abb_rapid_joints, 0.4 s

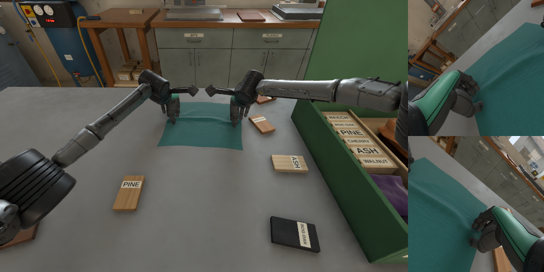R joints 106 20 -117 63 -109 47 -118, 711 -112 815, 0 0 -100, 100 -7 0, 22, tips 14 28 124, 21 64 125, 4 65 125, -12 65 122, -28 68 110. L joints 73 15 -52 56 34 -64 29, 729 110 815, 1 1 -100, -100 7 -1, 24, tips 15 -27 124, 21 -68 125, 4 -65 125, -12 -65 122, -28 -67 109. Torso joints 190. Base. Head 0 32. Camera 171 0 1241, 73 0 -68, 0 -100 0
T_ROB_R: MoveAbsJ [105.8,19.7,-116.7,63.1,-108.7,47.1,-117.5], vmax, fine, tool0;
T_ROB_R: g_MoveTo 21.9;
T_ROB_R: Set_thumb [14.1,27.6,124.4];
T_ROB_R: Set_index [20.9,64.2,125.4];
T_ROB_R: Set_middle [3.8,64.9,125.3];
T_ROB_R: Set_ring [-12.3,64.9,121.8];
T_ROB_R: Set_little [-27.7,68.2,109.7];
T_ROB_L: MoveAbsJ [73.3,14.8,-51.9,56.3,33.5,-63.7,28.5], vmax, fine, tool0;
T_ROB_L: g_MoveTo 23.9;
T_ROB_L: Set_thumb [14.7,-27.3,123.8];
T_ROB_L: Set_index [21.2,-67.6,124.7];
T_ROB_L: Set_middle [4.1,-64.8,125.1];
T_ROB_L: Set_ring [-12.3,-65.1,121.6];
T_ROB_L: Set_little [-27.9,-66.8,109.4];
Set_torso [189.9];
Set_base [0.0,0.0,0.0];
Set_head [-0.1,32.1];

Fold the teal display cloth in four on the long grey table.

T_ROB_R: MoveAbsJ [106.0,20.4,-117.2,65.0,-110.1,47.0,-115.6], vmax, fine, tool0;
T_ROB_R: g_MoveTo 9.2;
T_ROB_R: Set_thumb [15.2,33.8,124.3];
T_ROB_R: Set_index [20.9,56.4,125.4];
T_ROB_R: Set_middle [3.9,57.1,125.4];
T_ROB_R: Set_ring [-12.3,57.0,121.8];
T_ROB_R: Set_little [-27.8,59.3,108.7];
T_ROB_L: MoveAbsJ [72.4,15.7,-52.0,58.2,33.2,-64.3,29.3], vmax, fine, tool0;
T_ROB_L: g_MoveTo 14.1;
T_ROB_L: Set_thumb [14.6,-32.3,123.8];
T_ROB_L: Set_index [21.1,-62.9,125.0];
T_ROB_L: Set_middle [4.1,-57.1,125.2];
T_ROB_L: Set_ring [-12.3,-57.2,121.6];
T_ROB_L: Set_little [-27.4,-58.1,109.4];
Set_base [-0.1,0.0,0.0];
